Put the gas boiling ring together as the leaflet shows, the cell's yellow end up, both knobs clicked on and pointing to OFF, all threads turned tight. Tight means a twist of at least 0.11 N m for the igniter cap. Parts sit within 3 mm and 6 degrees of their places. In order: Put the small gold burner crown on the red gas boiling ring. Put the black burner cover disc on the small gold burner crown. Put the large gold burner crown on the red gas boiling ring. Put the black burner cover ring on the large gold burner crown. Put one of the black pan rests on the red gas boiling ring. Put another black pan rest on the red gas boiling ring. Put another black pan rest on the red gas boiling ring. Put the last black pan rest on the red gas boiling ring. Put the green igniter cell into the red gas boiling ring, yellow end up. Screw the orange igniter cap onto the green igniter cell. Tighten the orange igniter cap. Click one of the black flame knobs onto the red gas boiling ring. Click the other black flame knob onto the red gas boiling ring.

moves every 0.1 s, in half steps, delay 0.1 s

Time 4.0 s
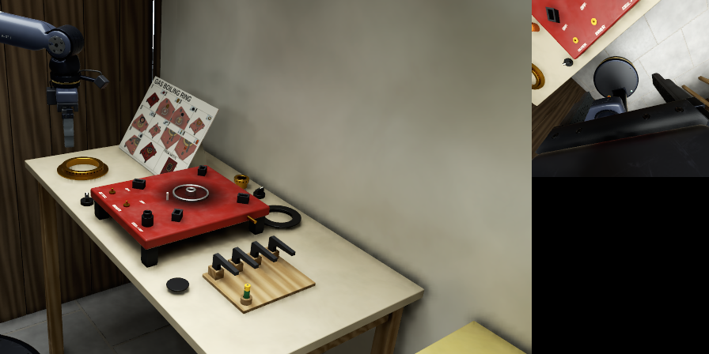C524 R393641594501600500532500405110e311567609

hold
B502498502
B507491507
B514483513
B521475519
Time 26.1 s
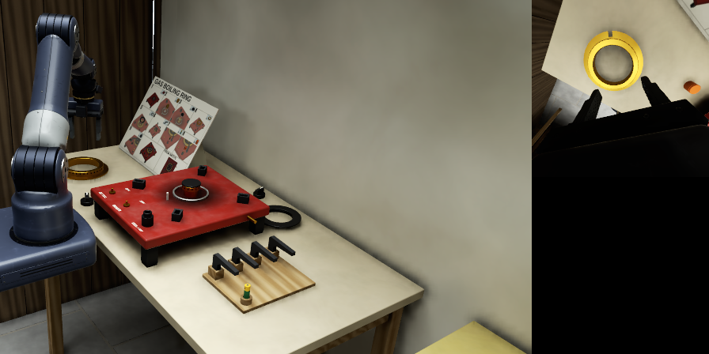C524 R368690715500600500600500504074e375588640

R493544506502492502500
R502520500
R502504498
hold
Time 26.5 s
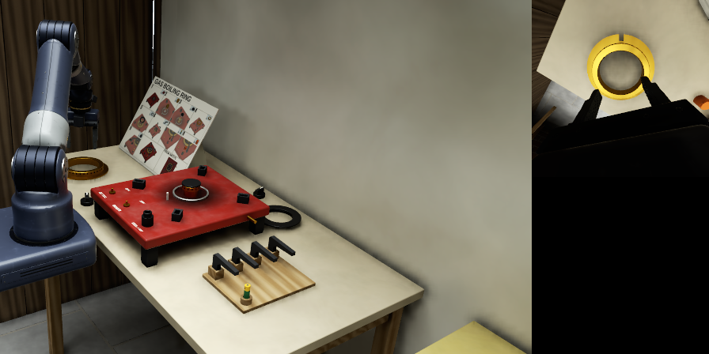C524 R366698717500600501600500510074e372593646

hold
R502516500
R502538500
R502558500
R502568500
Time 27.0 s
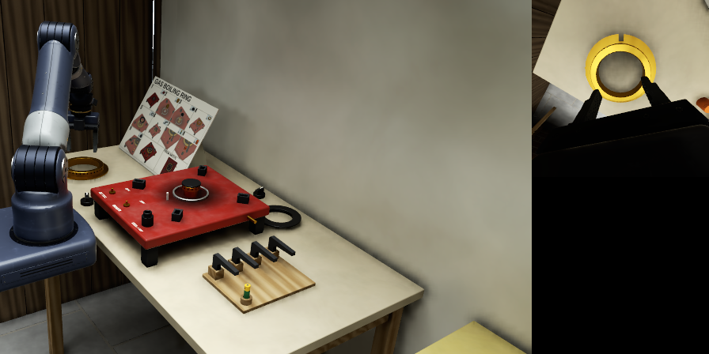C524 R366702717500600501600500509074e372595648

R502562498
R500546498
R500522498
hold
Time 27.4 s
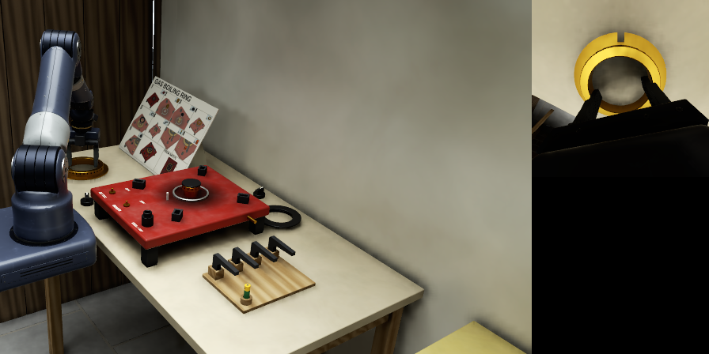C524 R366715717500600501600500509074e372601653

hold
hold
hold
R500498498500466500500
R500498498500432500500
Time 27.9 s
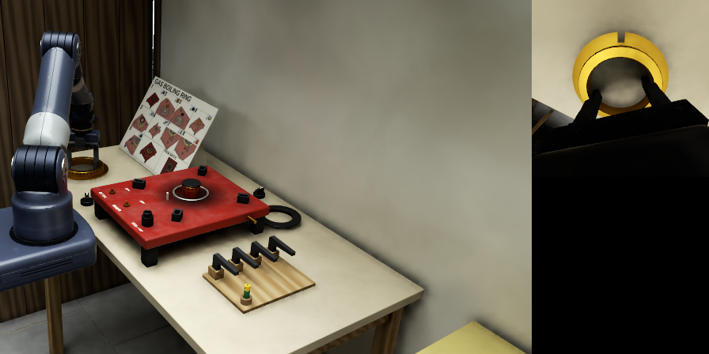C524 R366716717500600501600500509074e372602653

R502498498500420500500
R502500498500420500500
R502500498502422500500
R500498498502420500500
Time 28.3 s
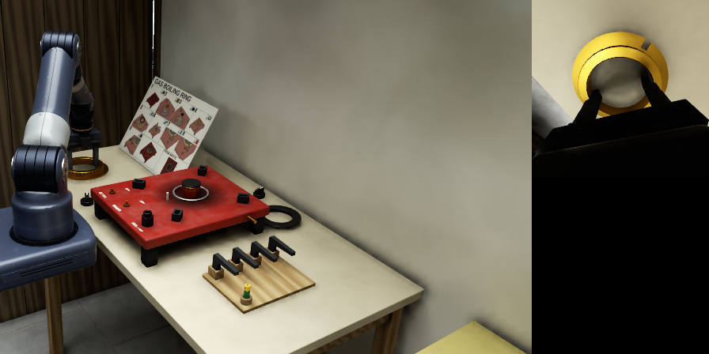C524 R366716717500600501579500561074e372602653

R500498498500420500500
R500498500500426498500
R502498500500452500500
R500498498500484500500
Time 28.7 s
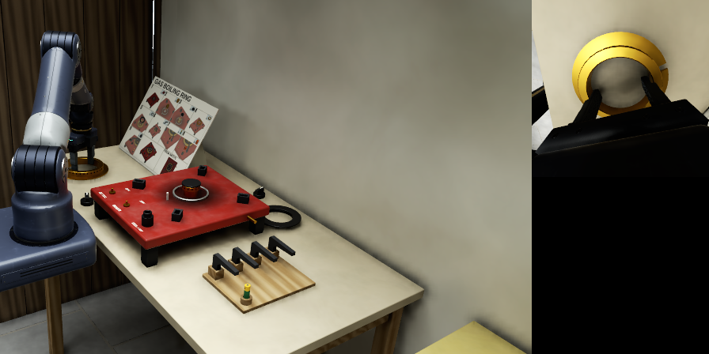C524 R366716717500600501532499595074e372602653

hold
hold
R502498498500500500523
R500498500
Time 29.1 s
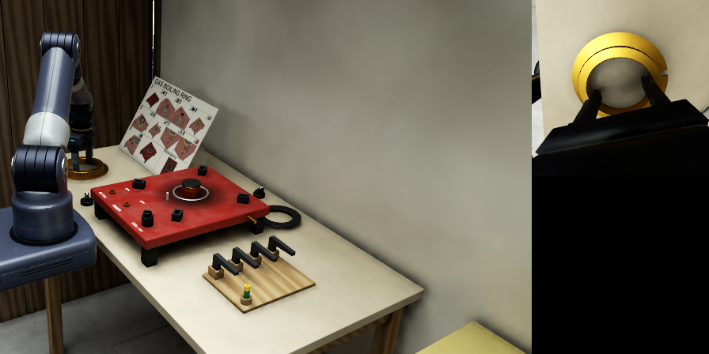C524 R366716717500600501525499597074e372602653

hold
R500500498
hold
R502496498500502500500
